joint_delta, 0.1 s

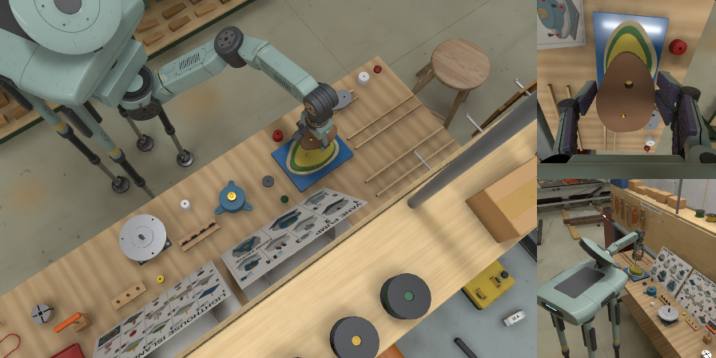R joints -46 115 80 68 72 108 89, 796 91 202, 2 5 -100, -90 43 0, 78. Torso joints 606. Base. Camera 880 -466 1412, -12 29 -95, 91 41 1

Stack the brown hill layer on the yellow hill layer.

R495493502513502492495489 B500500500
